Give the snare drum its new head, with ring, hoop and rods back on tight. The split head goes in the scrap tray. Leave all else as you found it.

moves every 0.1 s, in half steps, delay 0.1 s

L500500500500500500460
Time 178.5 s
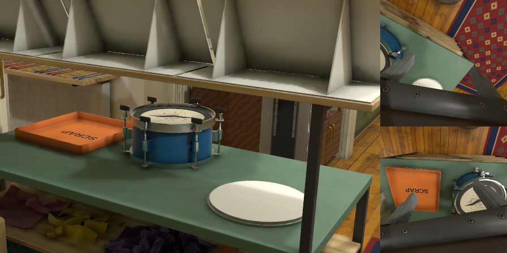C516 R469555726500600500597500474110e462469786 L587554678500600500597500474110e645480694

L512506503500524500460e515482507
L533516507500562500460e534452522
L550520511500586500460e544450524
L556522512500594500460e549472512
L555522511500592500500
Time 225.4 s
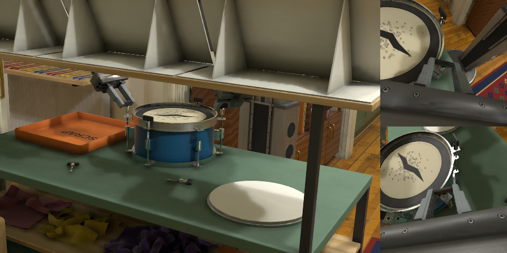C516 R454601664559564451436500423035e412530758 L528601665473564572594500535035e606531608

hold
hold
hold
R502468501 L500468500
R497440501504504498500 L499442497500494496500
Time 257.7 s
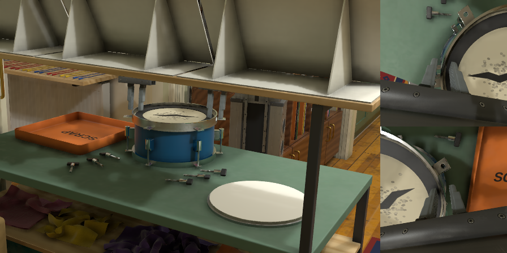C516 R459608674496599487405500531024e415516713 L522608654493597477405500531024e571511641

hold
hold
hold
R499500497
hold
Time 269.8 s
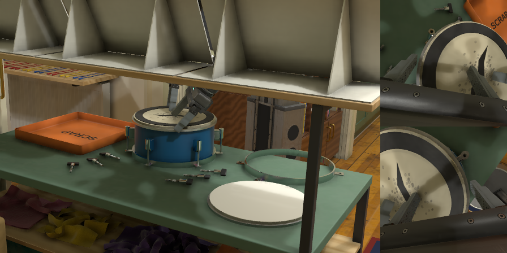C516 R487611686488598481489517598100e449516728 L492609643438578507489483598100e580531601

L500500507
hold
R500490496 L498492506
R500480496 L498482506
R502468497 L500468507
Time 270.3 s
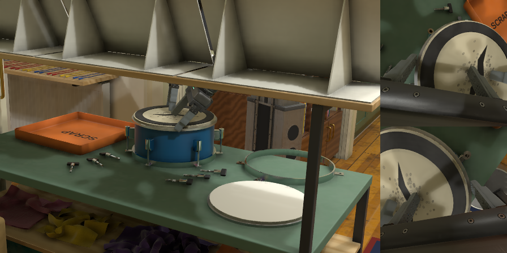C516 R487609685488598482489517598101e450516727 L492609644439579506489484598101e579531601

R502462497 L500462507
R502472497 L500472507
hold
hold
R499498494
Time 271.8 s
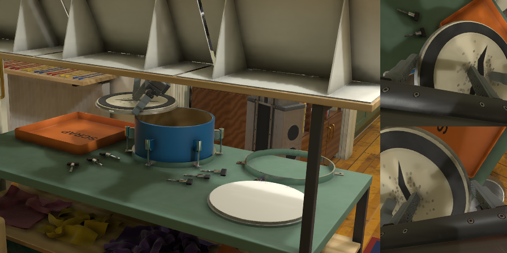C516 R454603702488598482491517598101e429509754 L457602660439579508492484598100e543524612

R395500549497504501500 L391500558
R398500548497504501500 L396500559502504501500e416506567
R403504547 L398502558
R406510542497502501500 L402508553502504504500
R414526538497502501500e487518558 L411526550
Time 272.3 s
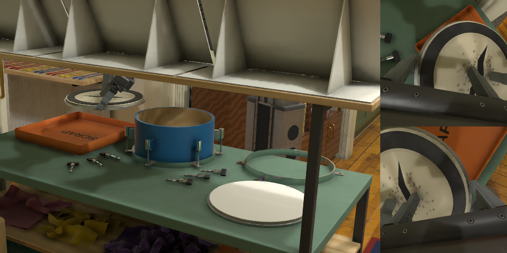C516 R427604715487598483494517598101e420511778 L429603674440579509494484599101e520526630

R421544535497504501500 L419546545
R433562531 L431562541502502501500
R443570525 L441570536
R451570521 L449570531502502501500
R459562516499502502500 L457562527
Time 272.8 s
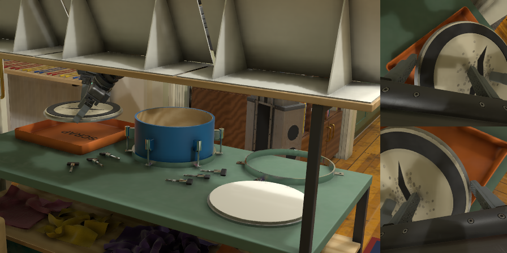C516 R408619725487598483496517598101e417520790 L410617683440579510496484599100e506537650

R475538510 L475538520
L492512512
hold
L502498504502502501500
hold
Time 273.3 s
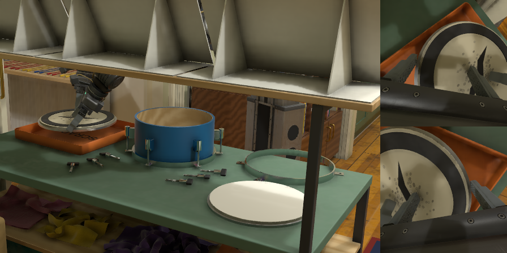C516 R404626727486598483497517599101e416526791 L405624685439579511496484599100e502545660

hold
R499516494497500501500 L498518506502500501500
R499534494 L501536506501500503500
R502544494 L501546506
R502544494e503526485 L500546504
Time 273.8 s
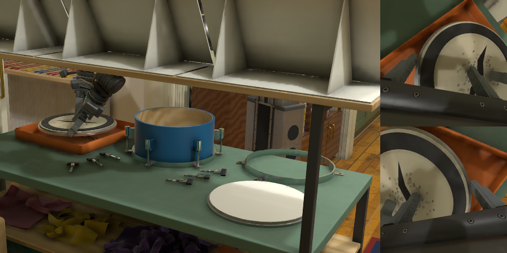C516 R404631727486598483497517599101e417529791 L405629685438578510496484599100e502548661

R500536496 L500536507
R500524496 L501526506
R503512495 L501514506
R502502497 L501504506
R501502503 L501500498
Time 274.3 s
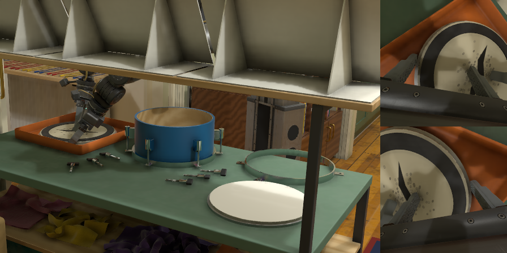C516 R404638727486598483497517599101e417533789 L405637685438578510496484599100e503554666

R499498509497500501500 L501496491
R501478510 L501476491
R501454506 L500452496
R500442500 L503442499
R501446498 L502446501
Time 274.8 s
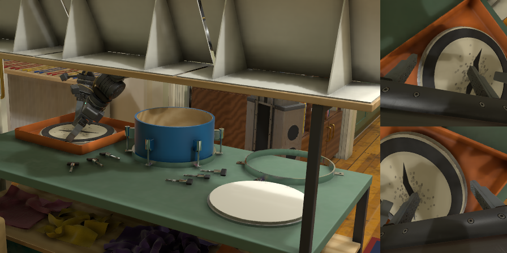C516 R403631729486597482496518598100e416530792 L405630684438578511497484599100e503550662

R500466500 L500466500
hold
hold
hold
R517482504494480506500 L543484523509484489500e505478477
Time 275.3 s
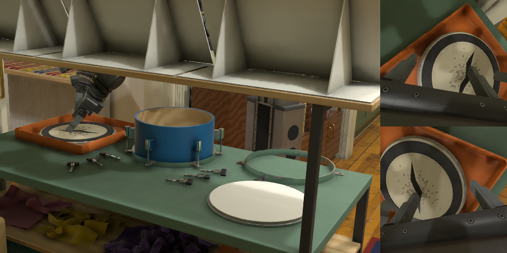C516 R403625728486597482496518598100e416526794 L405624684438578511497483599100e503545659

R533464512486460510500 L585466545517466480500e509462460
R539454518482452513500 L601456553520460477500
R539456518483454515500 L602458556518458476500
R536456514482454517500e507484571 L599460557516456475500
R535458513484456518500 L597462553513456475500
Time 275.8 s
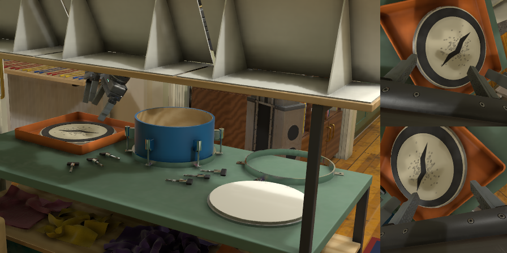C516 R412616732485592464459527587100e417522809 L428615696450587506462473588100e505539651

R534458514484458518500 L597460553512456477500e484468525
R535458515484458521500 L599460554511456479500e478436534
R538456515482458524500 L602458556510454478500e474408548
R537456517483458527500 L603458554508452477500e477392561
R535456515483460527500 L601460553505452477500e483386570
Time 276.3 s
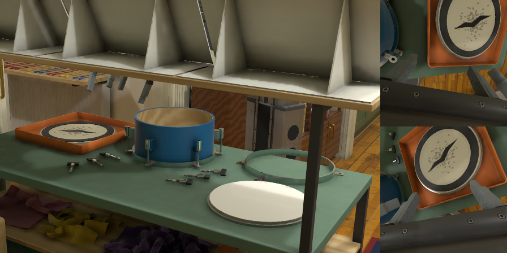C516 R421604736485582445424526559100e421520828 L454604711467594499425475561100e501525658

R532458513484464525500 L596462547503456481500e491400570
R522474507490478515500 L560476529501472487500e496446543
R509492501497492505500 L522494510
hold
hold
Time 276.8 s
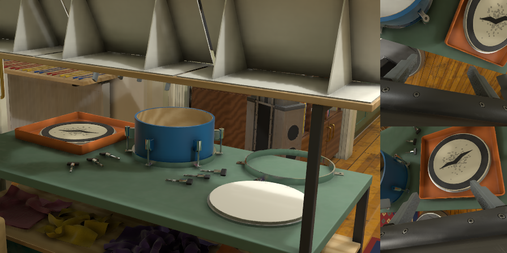C516 R427597738486574434410517539100e426522842 L470598719478597494410483539100e499506670

hold
hold
R504500505 L504498505
L503498502
R502500501
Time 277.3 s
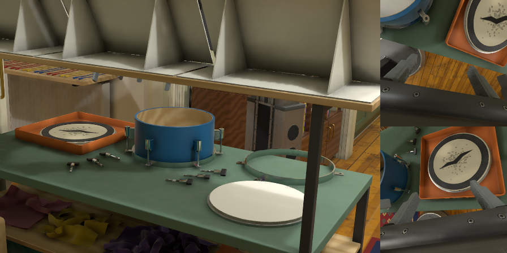C516 R427597739486574434410518539100e426522842 L470598720479598494410483539100e499506670

hold
hold
hold
B500500502
B500500510
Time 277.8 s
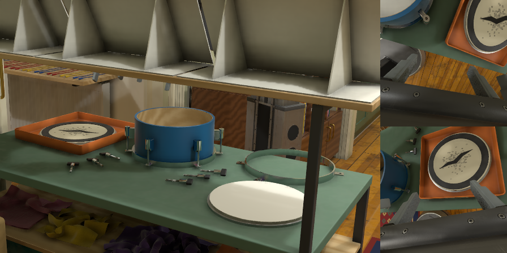C516 R427597739486574434410518539100e426522842 L470598720479598494410483539100e499506671

B500500523
R500500496 B500500536
R502500494 B500500547
L503500495 B500500557
R502500497 B500500565
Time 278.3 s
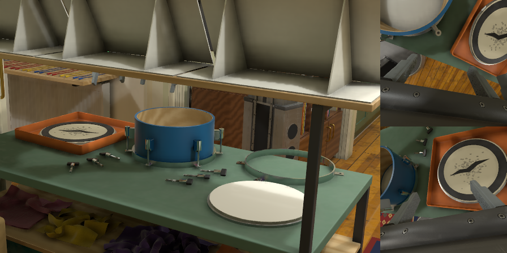C516 R430597722495574433406518528100e418523828 L475598708480598491405483528100e508506664

B500500569
B500500574
B500500576
B500500575
B500500571
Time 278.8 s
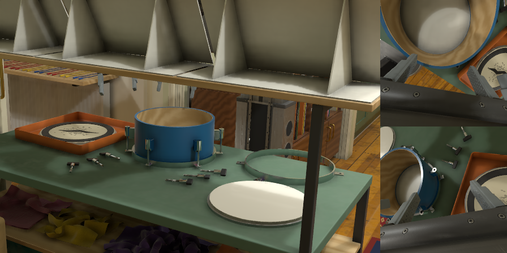C516 R446597686513574434402518501100e405523786 L492598686483598486401483501100e535506653

B500500566
B500500559
B500500551
B500500541
R499498502 L499500502 B500500528
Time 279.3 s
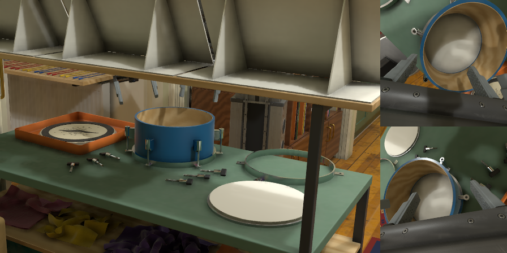C516 R465597661527574439404518479100e403522747 L511598671486598483404483479100e561506649

B500500515
R497500505
hold
R499500502
L500500500
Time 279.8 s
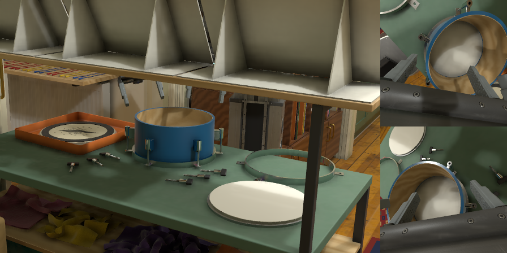C516 R468597658530574440405518475100e403523739 L514598670487598482405483475100e567506649

hold
hold
hold
R516508460500502500500 L523512460500504500500
R534516422500506500500 L546524418500508500500
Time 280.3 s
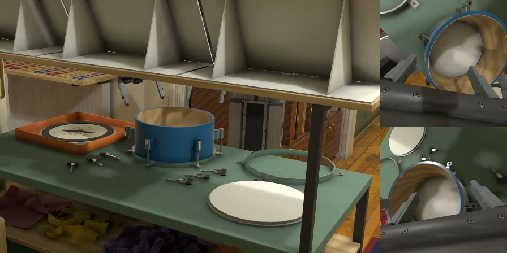C516 R468597658530574440405518475100e403523739 L514598669487598482405483476100e567506649

R543520399502508501500 L560530396502510501500
R546520399502506501500 L561530397502510501500
R543518407502506501500e551500398 L557528404500510500500
R540518416500508500500e555500402 L551526409498510499500
R541520417499510502500 L551524409500510500500
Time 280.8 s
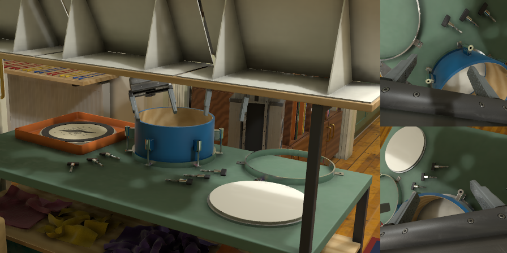C516 R480603631526575439404518481100e414523711 L529606642486598484403483484100e588512636

R548524414499510502500 L554526404500510500500
R553526413500510500500 L557530401500510500500e566516483
R554528416500512500500 L555528402500510500500e558514487
R554528420499512502500 L556526405500510500500e554516490
R552528422499510502500 L553526406499510502500e548516493
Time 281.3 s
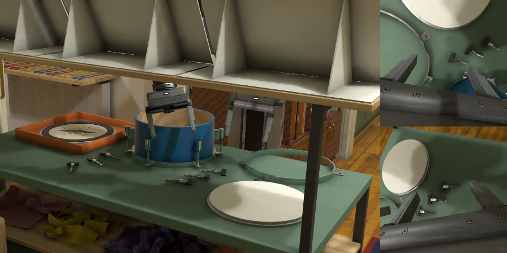C516 R494610608520575437402518491100e432528688 L544614616485598486402484494100e607516630

R554528420500510500500 L553526406499510502500
R555528419500512500500 L554528404497510501500
R553528418499512502500 L554528404497510501500
R555528419499512502500 L554528404500510500500
R556530427497512501500 L554526404500510500500
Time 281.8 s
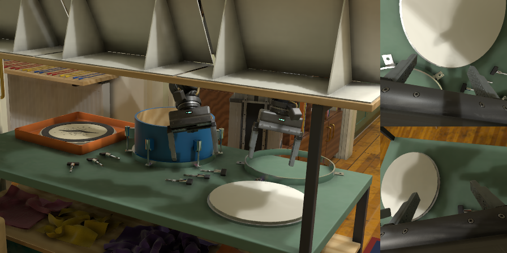C516 R509618586513575436402517500100e457536672 L559621590483598487402483504100e616522629

R559534438497514501500 L552526408499510502500
R561536449497514501500 L549524413497510501500
R561536461497514501500 L545524419498508499500
R547528475499510502500 L532518442498506499500
R521512490 L512506474
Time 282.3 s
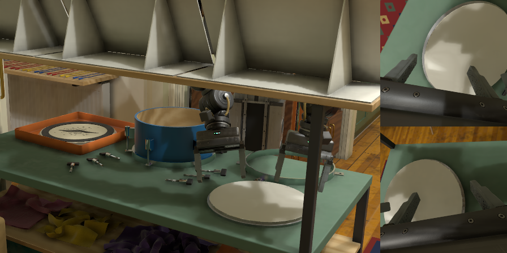C516 R526627572506575434402518512100e488548666 L573628567481598489402483512100e609534630

hold
R496498502 L497498501
hold
hold
hold
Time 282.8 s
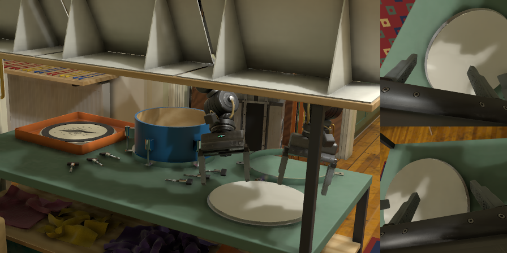C516 R526628571504575433402517513100e494550666 L573629565481598488402483513100e605537631

hold
R501500498 L501498498
L502500497
R501500498
hold
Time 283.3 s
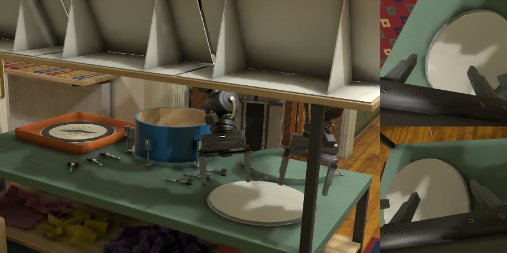C516 R527628571504575433402517513100e495550666 L574629564481598488402483513100e605538631

hold
hold
R493520503498502499500 L493520503
R490542505 L488540504
R491548503 L488546504
R496536500 L494536501e471550519
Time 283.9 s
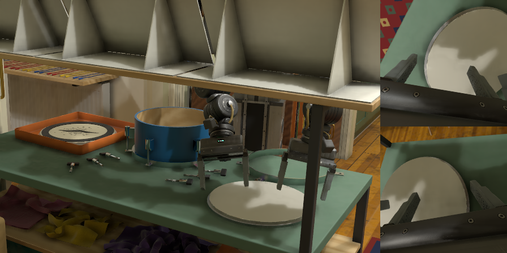C516 R526632571504574433403518514100e496553667 L572633565481598488402483513100e602543633

R500518500 L500522500e478534512
L500506500e494512506
hold
hold
hold
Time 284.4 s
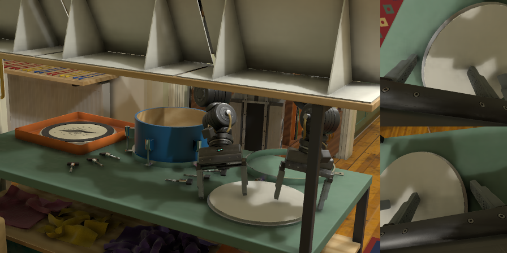C516 R525637571504574433402518513100e499557669 L572638565481598488402483513100e598549635

hold
hold
hold
R499500502
hold
hold
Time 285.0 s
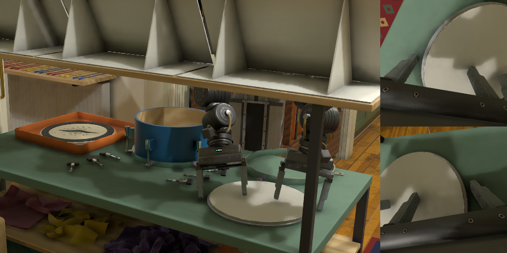C516 R525637571504574433402518513100e498557669 L572638565481598488402483513100e598549635

hold
R507502497 L492502502
R514504497 L484504502
R517504499 L484504502
R517504499 L488502500
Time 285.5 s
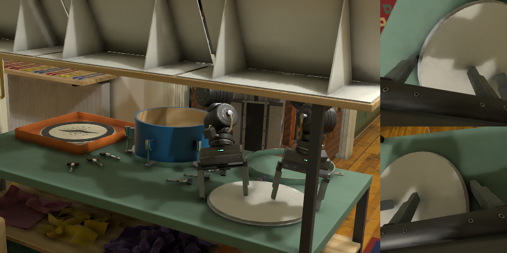C516 R526637571503574433402517514101e501558669 L570638565481598488402483513100e596550636

L493502500502500501500
R510502499 L499500502
R507496500 L497496501
R507490500 L497488501
R506478502 L497478501
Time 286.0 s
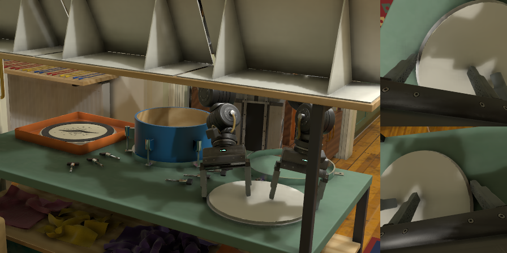C516 R527637571503574433402517514101e503558669 L569638565482598489402483513100e595551636

R506472502 L496470502
R504478500 L494478501
hold
hold
hold
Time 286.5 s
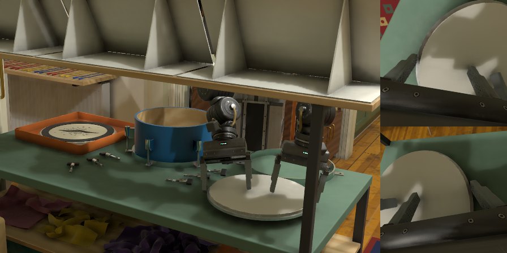C516 R528633571503574433402517514101e499554668 L569634565482598489402483513100e597546635

R501480520501498498500 L495484526501498503500
R496460543501496498500 L489464550502496501500
R493450552500494500500e406446494 L484442559499498502500
R491440563501494498500e410442499 L482434569499496502500
R486430570501494498500e409438505 L477424576501494503500
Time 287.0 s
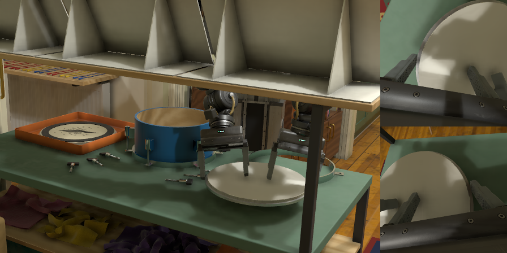C516 R526625579505574433402516511101e485547666 L567626575482598488402483510100e611535630

R480424568501492498500e411440512 L471420579503494502500
R474424566501490498500e415438517 L465422577503494502500
R468430565502490497500 L458430577502494501500
R462442566502490497500 L452440579502492501500
R456460569503490499500 L444458583503490502500
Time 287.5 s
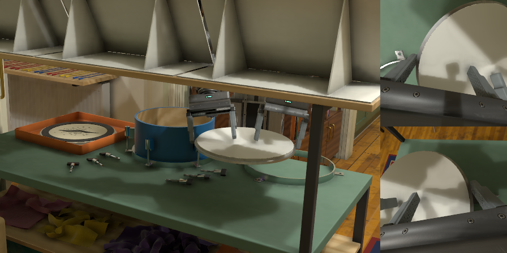C516 R518606597509575434401516505101e462531670 L559607596483598488401483504100e624521629

R449476572503488499500 L437476588503490502500
R447490575504488498500 L434488591502490501500
R445496579504488498500 L431494593501490503500
R445498579502488497500 L430498595502490504500
R444500580502488497500e417496570 L430498598502488504500
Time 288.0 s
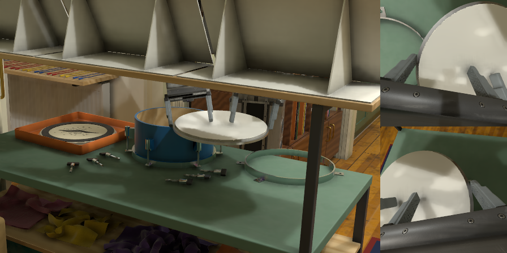C516 R502602617515576437401516496101e440525682 L544603619484598487402483494101e614518629

R444500580502486497500 L430496595502488504500e425488514
R445498579501486498500 L430496595503490502500e409476523
R445500581501488498500 L430496595502490501500e405470529
R445500581502488497500 L430498595501488503500e407482533
R449502579502486497500 L434498591501488503500e414496535
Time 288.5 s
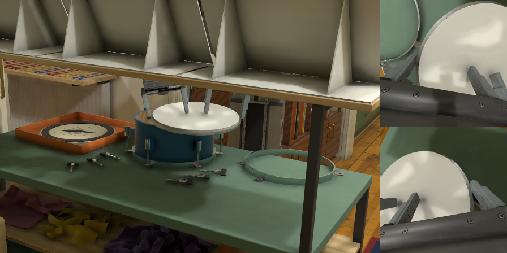C516 R485602638521577440402516486101e419525703 L527603644486598487403484483101e593515634

R451502576502486497500 L438500589502490504500e414488542
R457504570502490497500 L443504582501490503500e419484545
R465508566501490498500 L450506575501490503500e431498541
R482506543 L467502548e456502529
R498502518 L485500516
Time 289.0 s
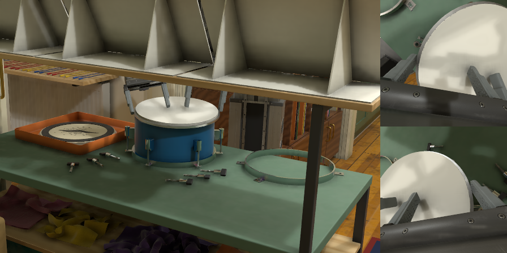C516 R472603656527577443404516477101e406527729 L513604666487598487405484474101e570513645

hold
hold
L496498500
R505498503
hold
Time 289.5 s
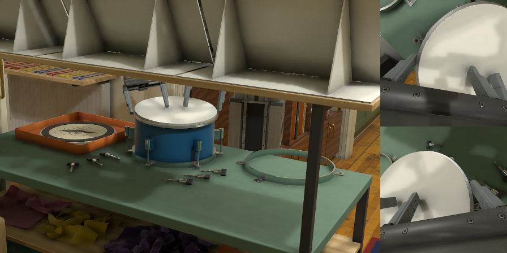C516 R472603657527577443404516476101e405528732 L512604667487598487405484474101e568512646

hold
hold
R509506501497498498500 L497508498495500504500
R508512503494498498500 L496514500491500503500
R503512509 L492512505
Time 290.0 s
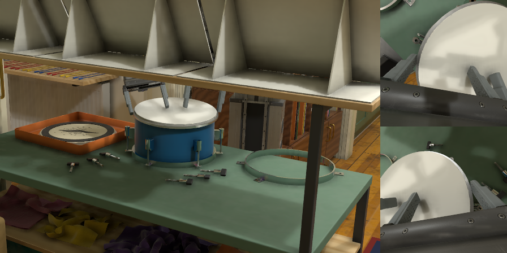C516 R472605657527576442404515476101e405528732 L512605667486598485405483475101e568513647

R502508511497500498500 L493508507
R506508509495500497500 L494508506496498502500
R507510507495498497500 L494510501493500503500
R507514504496498495500 L496512500492500502500
R505512503494498494500 L496510500493500500500
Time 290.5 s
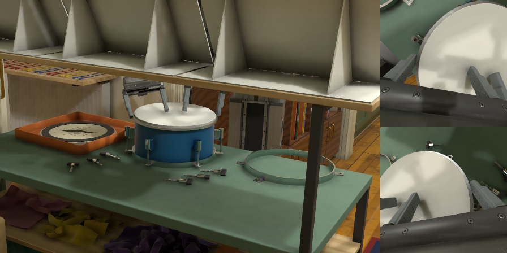C516 R472607658527574438404515475101e404532736 L512609668487597481405482475101e565515649

R505508503 L494506498
hold
hold
R497498501 L509498501
R487498499 L517498504
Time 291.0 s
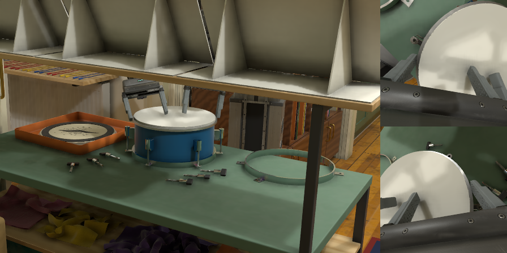C516 R472609658529572437405516475101e404534738 L512610668488597479405482476100e563516650

R487498499 L515500503
hold
hold
hold
R498470499499500502460 L500470500500500500460
R493448503501500503460 L507446497500500500460e511442502
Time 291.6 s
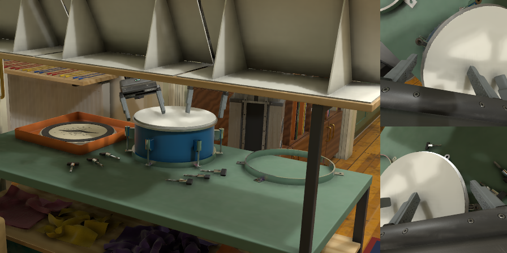C516 R470609658530572437405517474100e404534740 L514610669487597479405481476100e564516649

R462468518505500503460 L545454479499510497460e536432488
R427500529511500505460 L584478459499520494460e571454463
R407516533515500507460 L600492448500524493460
R407520533515500507472 L602498444501524491463
R406518535515498507500 L605500444501524491500
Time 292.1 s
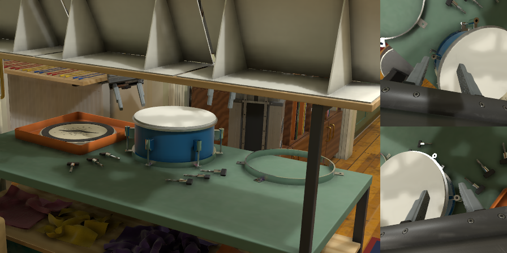C516 R456604663527577442404514475052e402528751 L529601662487597479402484487048e578504642

R407518538515498507500 L603500447500524493500
R407518538515500507500 L602500449502524494500
R406518539513500509500 L603504447502524494500
R407520538515498510500 L600516448500524493500
R407520538516498508500 L596526450500522493500
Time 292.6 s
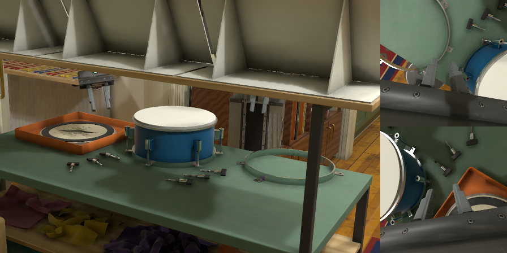C516 R430609673522585452404511476036e402528763 L557601647489598483401490510024e610504632

R406522539518500509500 L592538452502522494500
R409524542520500510500 L590548453502522494500
R410526544521498511500e496494483 L590556453499520494500
R411530545523498512500e497494475 L589558455499520494500
R413532546526498515500 L587560456500522496500
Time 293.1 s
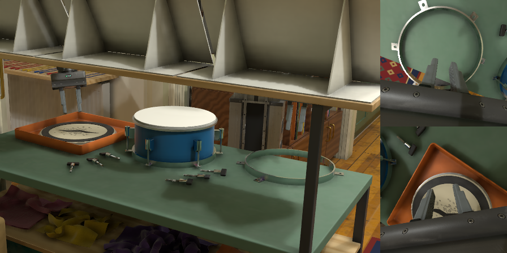C516 R405615685515593468403508476036e402527764 L582612634491599485405496530024e639514631

R414538552532498516500 L589560455500522496500
R416540553536498518500 L587560454500522496500
R424540551534498517500e501500436 L582556458500520496500
R454526535523498512500 L552534474499512497500
R482506510 L517510492
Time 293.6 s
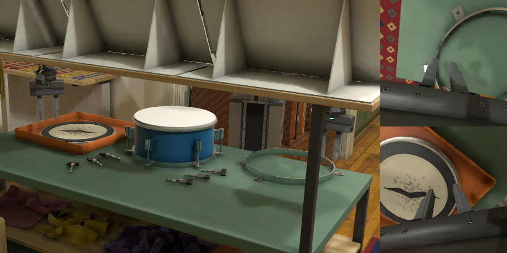C516 R382625698503600496403502475036e402527751 L605629622493599488413500549024e660525637

hold
hold
hold
hold
hold
